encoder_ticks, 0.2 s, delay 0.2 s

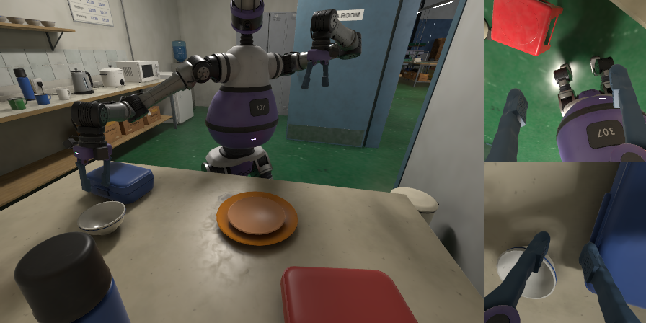R joints -16 62 35 82 53 -92 125, 331 -735 91, 10 -18 -98, -50 84 -21, 38. L joints 106 21 -82 95 -73 102 -103, 441 60 337, 0 0 -100, 0 -100 0, 100. Torso joints 185. Camera 1061 -663 454, -76 47 -44, 53 85 0
1870,2755,2449,2984,2653,998,3471,38,3255,2286,1118,3128,1213,3211,876,100,185

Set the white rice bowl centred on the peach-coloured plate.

1895,2778,2399,2997,2676,1003,3489,38,3256,2285,1118,3127,1213,3212,876,100,184
